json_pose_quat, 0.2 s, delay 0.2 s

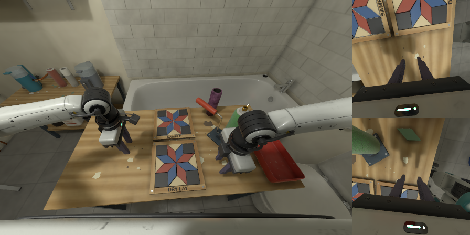R 304 -179 87, 0 1 -100, -100 -7 0, 42. L 381 210 93, 0 1 -100, -100 -6 0, 42. Base. Head 0 50. Camera 147 0 564, 64 0 -77, 0 -100 0
{"right": {"position": [0.304, -0.179, 0.087], "rotation": [0.004, -0.732, 0.681, 0.001], "gripper": 0.042}, "left": {"position": [0.381, 0.210, 0.093], "rotation": [0.003, -0.730, 0.684, 0.002], "gripper": 0.042}, "base": [0.000, 0.000, 0.000], "head": [-0.002, 0.872]}

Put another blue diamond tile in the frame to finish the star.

{"right": {"position": [0.300, -0.210, 0.092], "rotation": [-0.001, -0.732, 0.681, 0.000]}, "left": {"position": [0.380, 0.210, 0.093]}, "head": [-0.001, 0.870]}
